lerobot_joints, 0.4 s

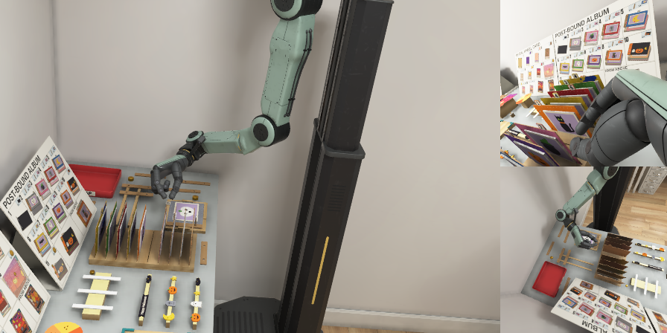R joints 43 -3 70 67 -92 -46, 401 15 126, -14 87 -48, 98 18 5, 0, tips 20 42 148, 22 66 149, 8 52 88, -13 48 79. Torso joints 823. Base. Camera 326 1595 1071, -10 -88 -46, -99 5 12
{"j1.pos": 42.6, "j2.pos": -2.6, "j3.pos": 69.6, "j4.pos": 66.7, "j5.pos": -92.2, "j6.pos": -46.2, "grip.pos": 0, "thumb_x.pos": 20.2, "thumb_y.pos": 41.7, "thumb_z.pos": 147.5, "index_x.pos": 22.2, "index_y.pos": 66.1, "index_z.pos": 148.8, "middle_x.pos": 8.1, "middle_y.pos": 52.2, "middle_z.pos": 88.5, "ring_x.pos": -13.3, "ring_y.pos": 48.1, "ring_z.pos": 78.6, "t1.pos": 822.8, "forward.pos": 0.0, "left.pos": 0.0, "turn_left.pos": 0.0}

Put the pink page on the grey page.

{"j1.pos": 44.0, "j2.pos": -6.4, "j3.pos": 68.4, "j4.pos": 73.8, "j5.pos": -87.5, "j6.pos": -43.6, "grip.pos": 0, "thumb_x.pos": 20.0, "thumb_y.pos": 44.3, "thumb_z.pos": 147.7, "index_x.pos": 22.0, "index_y.pos": 65.8, "index_z.pos": 148.8, "middle_x.pos": 8.1, "middle_y.pos": 53.1, "middle_z.pos": 89.7, "ring_x.pos": -13.3, "ring_y.pos": 49.0, "ring_z.pos": 79.7, "t1.pos": 822.8, "forward.pos": 0.3, "left.pos": 0.0, "turn_left.pos": 0.0}
